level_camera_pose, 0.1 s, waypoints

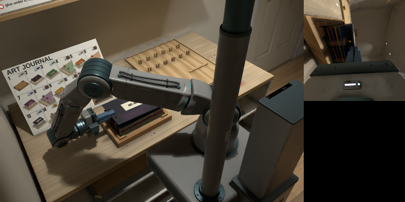R -206 760 794, 83 7 56, 6 -100 4, 3. Base. Camera 863, -4 66 75, 100 5 0
R449690449583507556506400504003 B500500500

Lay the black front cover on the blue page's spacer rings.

R449694449582502557502400501000
